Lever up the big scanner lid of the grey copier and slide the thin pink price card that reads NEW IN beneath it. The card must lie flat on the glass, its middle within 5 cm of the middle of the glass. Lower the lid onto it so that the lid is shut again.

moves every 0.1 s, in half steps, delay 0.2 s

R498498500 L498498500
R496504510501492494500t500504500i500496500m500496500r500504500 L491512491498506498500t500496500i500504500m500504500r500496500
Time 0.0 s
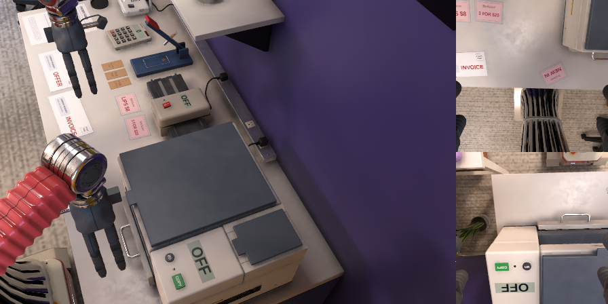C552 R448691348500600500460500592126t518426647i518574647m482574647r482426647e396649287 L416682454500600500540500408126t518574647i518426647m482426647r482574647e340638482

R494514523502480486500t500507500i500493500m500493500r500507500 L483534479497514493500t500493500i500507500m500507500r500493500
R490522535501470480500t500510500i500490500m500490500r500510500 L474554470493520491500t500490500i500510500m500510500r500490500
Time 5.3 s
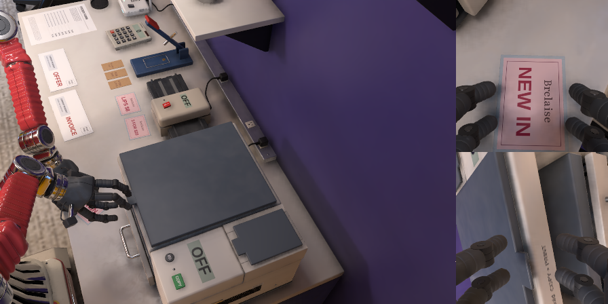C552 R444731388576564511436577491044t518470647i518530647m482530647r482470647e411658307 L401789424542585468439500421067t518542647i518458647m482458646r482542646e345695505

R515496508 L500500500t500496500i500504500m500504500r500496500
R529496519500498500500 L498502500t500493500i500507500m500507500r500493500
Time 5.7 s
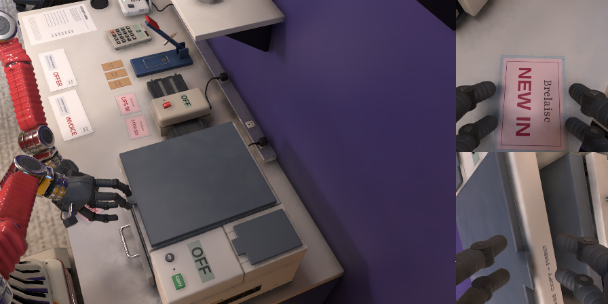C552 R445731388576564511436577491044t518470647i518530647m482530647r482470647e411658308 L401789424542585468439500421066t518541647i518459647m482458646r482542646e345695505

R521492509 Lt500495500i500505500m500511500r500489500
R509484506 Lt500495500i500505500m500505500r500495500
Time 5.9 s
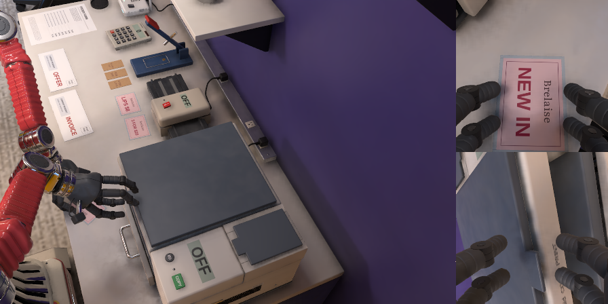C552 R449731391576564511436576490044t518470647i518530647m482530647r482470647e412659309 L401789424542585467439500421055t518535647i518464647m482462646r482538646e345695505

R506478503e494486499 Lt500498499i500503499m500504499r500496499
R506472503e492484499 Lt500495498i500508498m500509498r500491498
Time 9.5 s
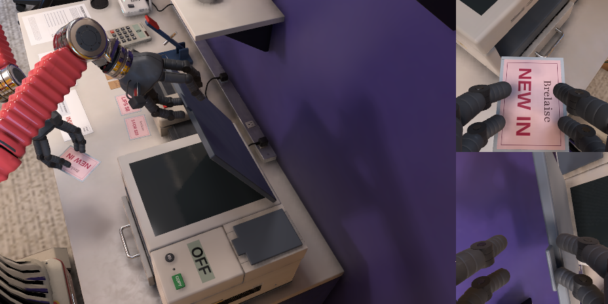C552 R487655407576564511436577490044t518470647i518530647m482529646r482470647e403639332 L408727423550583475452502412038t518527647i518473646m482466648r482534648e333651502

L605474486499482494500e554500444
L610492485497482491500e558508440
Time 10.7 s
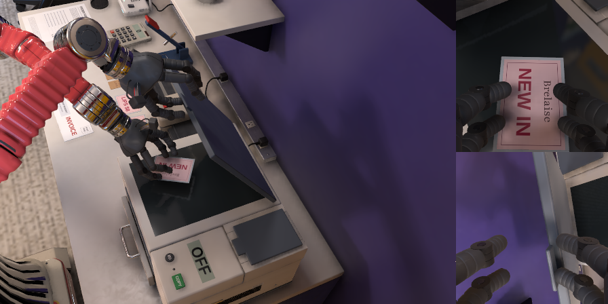C552 R487655407576564512436576490044t518470647i518530647m482530646r482470647e403639332 L473723415565576490485500401038t518527647i518473646m482466648r482534648e366667463

Rm500497500 L516526499
L504514501
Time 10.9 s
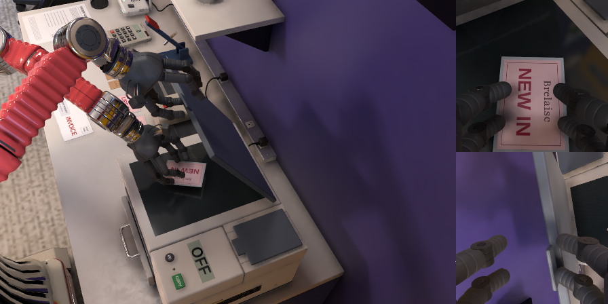C552 R487655407576564512436576490044t518470647i518530647m482530646r482470647e403639332 L480726414565575490486500401038t518527647i518473646m482466648r482534648e369673457

hold
hold
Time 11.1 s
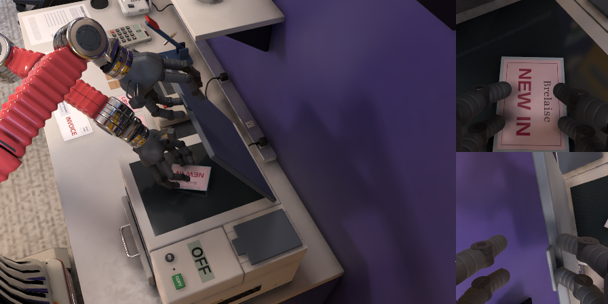C552 R487655407576564512436576490044t518470647i518530647m482530646r482470647e403639332 L482729413566575491486500401038t518527647i518473646m482466648r482534648e370676455

hold
Lt500506500i500495500m500539485r500461485
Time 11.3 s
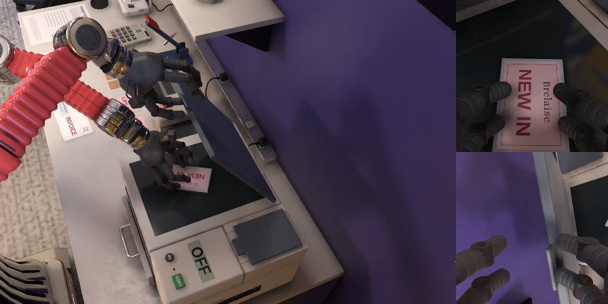C552 R487655407576564512436576490044t518470647i518530647m482530647r482470647e403639332 L482730414566574491486500401038t518527647i518473646m482466648r482534648e370677455

Rm500498500 Lt500509500i500491500m500536486r500464486
Lt500511500i500488500m500532488r500468488
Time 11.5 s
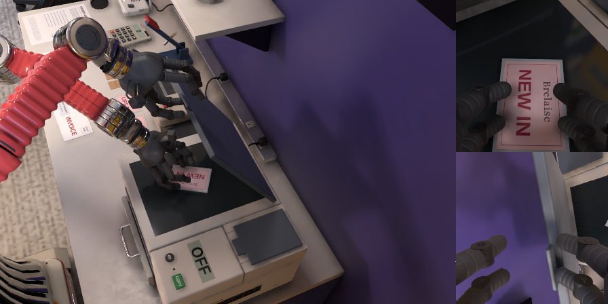C552 R487655407576564512436576490044t518470647i518530647m482530647r482470647e403639332 L482730414566574491486500401038t518527647i518473646m482466648r482534648e370677455

Lt500510500i500489500m500528490r500472490
Rm500498499 Lm500527490r500473490
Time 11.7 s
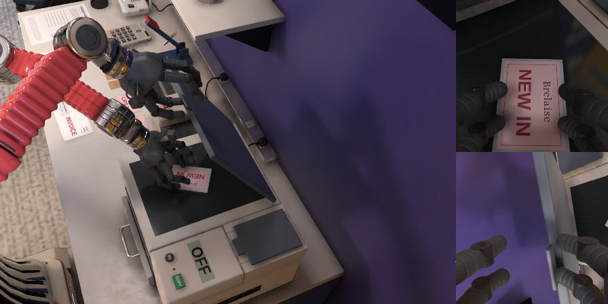C552 R487655407576564512436576490044t518470647i518530647m482530647r482470647e403639332 L482730414566574491486500401050t518534647i518467647m482466648r482534648e370677455

Lm500525491r500474491
Lm500524491r500476491
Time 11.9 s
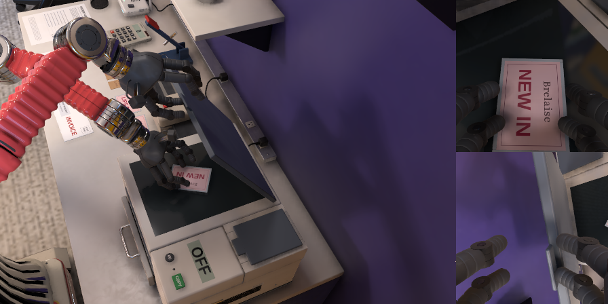C552 R487655407576564512436576490044t518470647i518530647m482530647r482470647e403639332 L482730414566574491486500401063t518540647i518461647m482466647r482535647e370677455

Lm500523492r500477492
Lm500522493r500478493
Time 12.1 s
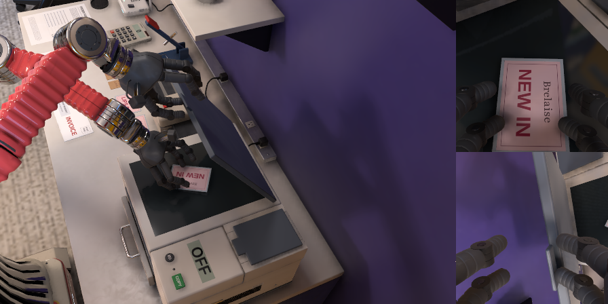C552 R487655407576564512436576490044t518470647i518530647m482530646r482470647e403639332 L482730414566574491486500401067t518541647i518459647m482465646r482535647e370677455

Lm500521494r500479494
Rm500499500 Lm500520495r500481495
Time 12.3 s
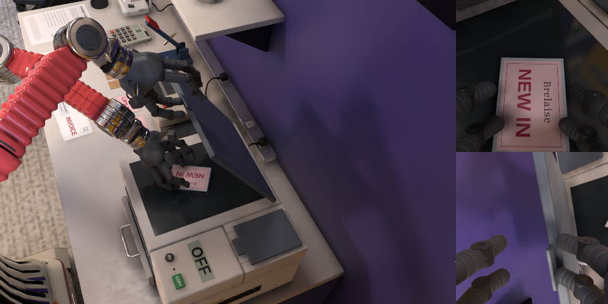C552 R487655407576564512436576490044t518470647i518530647m482530646r482470647e403639332 L482730414566574491486500401067t518542647i518459646m482465646r482535646e370677455

Lm500518495r500482495
Lm500517496r500483496
Lm500516496r500484496
Lm500514497r500485497
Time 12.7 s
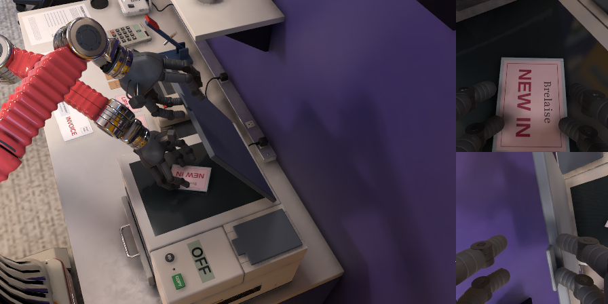C552 R487655407576564512436576490044t518470647i518530647m482530646r482470647e403639332 L482730414566574491486500401067t518542647i518458646m482465646r482535646e370677455

Lm500513497r500487497
Rm500499501 Lm500512498r500488498
Lm500511498r500489498
Lm500509498r500491498
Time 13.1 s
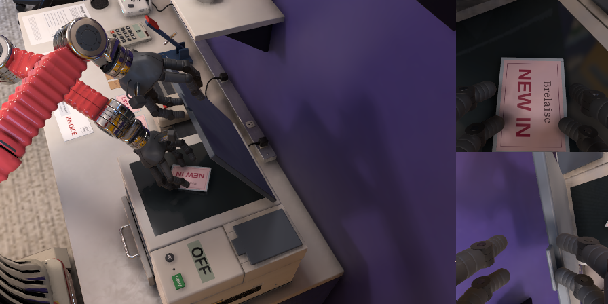C552 R487655407576564512436576490044t518470647i518530647m482530646r482470647e403639332 L482730414566574491486500401067t518542647i518458646m482465646r482535646e370677455

Rm500499500 Lm500508499r500492499
Lm500506499r500493499
Lm500505499r500495499
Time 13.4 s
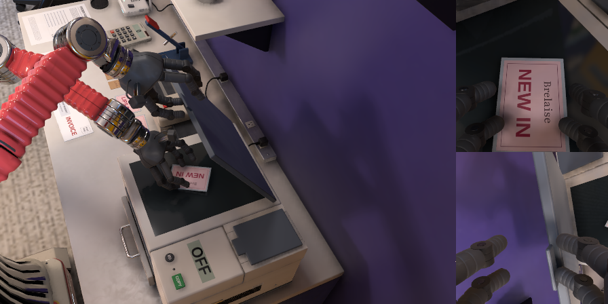C552 R487655407576564512436576490044t518470647i518530647m482530647r482470647e403639332 L482730414566574491486500401067t518542647i518458646m482465646r482535646e370677455

Lm500504500r500496500
Rm500499499 Lm500502500r500497500
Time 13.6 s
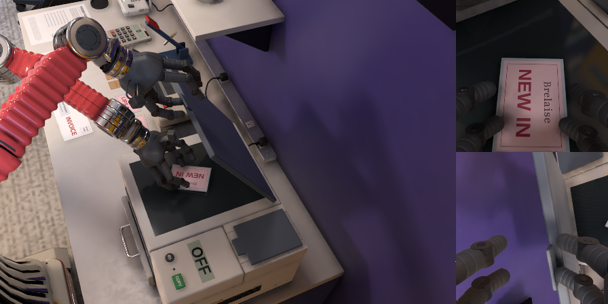C552 R487655407576564512436576490044t518470647i518530647m482530647r482470647e403639332 L482730414566574491486500401067t518542647i518458646m482465646r482535646e370677455

Lm500501500r500499500
Lm500500501r500501500
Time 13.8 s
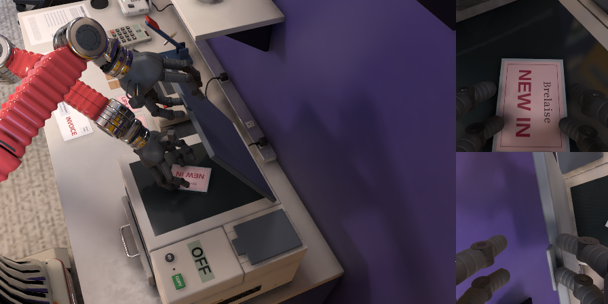C552 R487655407576564512436576490044t518470647i518530647m482530647r482470647e403639332 L482730414566574491486500401067t518542647i518458646m482465646r482535646e370677455

Lm500498500r500502500
Lm500496500r500504500
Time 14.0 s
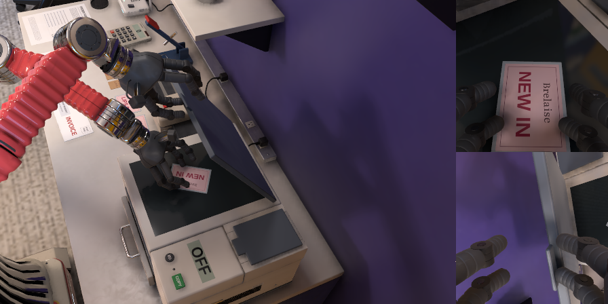C552 R487655407576564512436576490044t518470647i518530647m482530647r482470647e403639332 L482730414566574491486500401067t518542647i518458646m482465646r482535646e370677455

Lm500494500r500506501
hold
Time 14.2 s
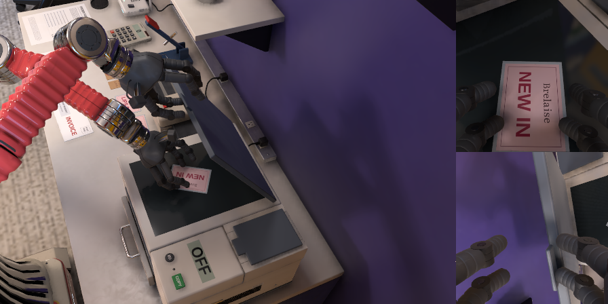C552 R487655407576564512436576490044t518470647i518530647m482531646r482470647e403639332 L482730414566574491486500401067t518542647i518458646m482465646r482535646e370677455

hold
Rm500499500 Lm500498500r500502500
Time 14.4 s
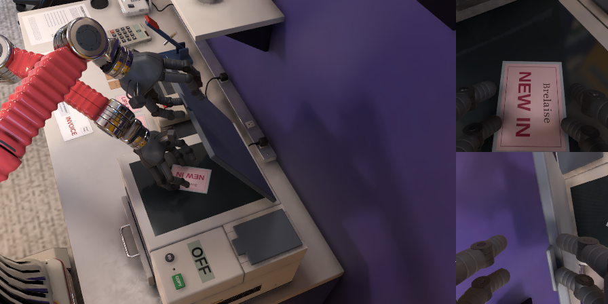C552 R487655407576564512436576490044t518470647i518530647m482531646r482470647e403639332 L482730414566574491486500401067t518542647i518458646m482462646r482538646e370677455

hold
hold
L498488500
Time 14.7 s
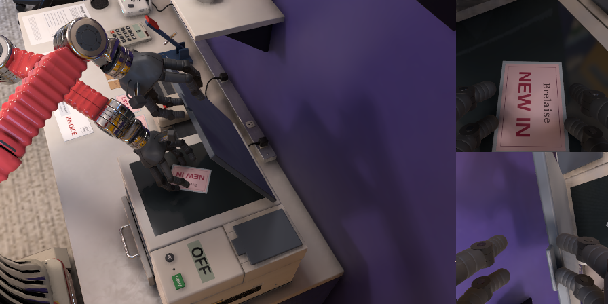C552 R487655407576564512436576490044t518470647i518530647m482531646r482470647e403639332 L482730414566574491486500401067t518542647i518458646m482459646r482541647e370677455

L496478501
L481464507
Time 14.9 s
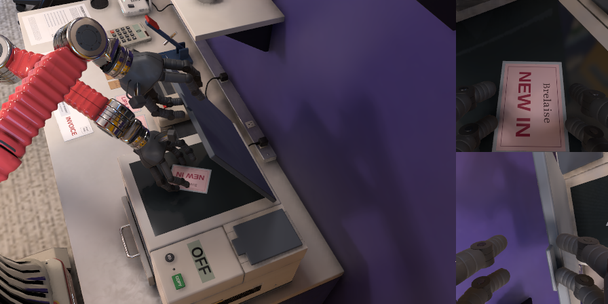C552 R487655407576564512436576490044t518470647i518530647m482531646r482470647e403639332 L482730414566574491486500401067t518542647i518458646m482458646r482542647e370677455

L459454518
L436454534e462432571
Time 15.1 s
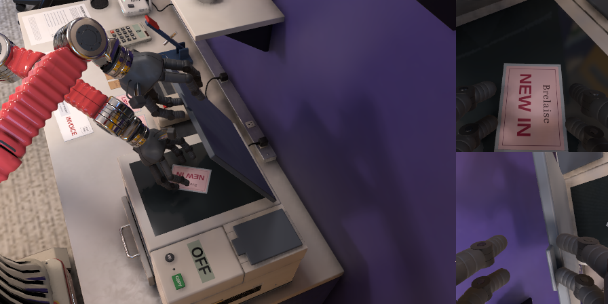C552 R487655407576564512436576490044t518470647i518530647m482531646r482470647e403639332 L482727414566574491486500401067t518542647i518458646m482458646r482542647e370676456

L420462546e451428581
L413470553
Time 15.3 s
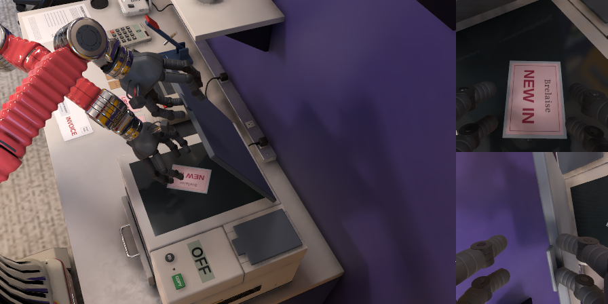C552 R487655407576564512436576490044t518470647i518530647m482531646r482470647e403639332 L477723416567574491486500401067t518542647i518458646m482458646r482542647e367671460

L410476555
L412482555
